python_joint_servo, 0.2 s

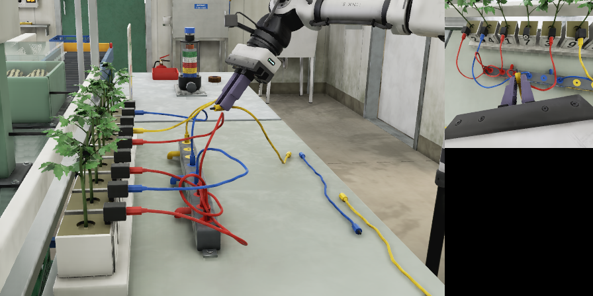R joints -52 105 86 109 111 73 -70, 844 -15 209, 63 8 -77, 12 -99 -1, 10. Torso joints 666. Base. Camera 1233 958 432, -35 -89 -29, -93 36 2
arm.servo_j([-0.909, 1.826, 1.501, 1.904, 1.946, 1.280, -1.219])
arm.gripper.move(0.010)
torso.move(0.666)
base.move(0.000, 0.000, 0.000)

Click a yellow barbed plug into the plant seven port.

arm.servo_j([-0.867, 1.735, 1.540, 1.723, 1.922, 1.098, -0.893])
arm.gripper.move(0.000)
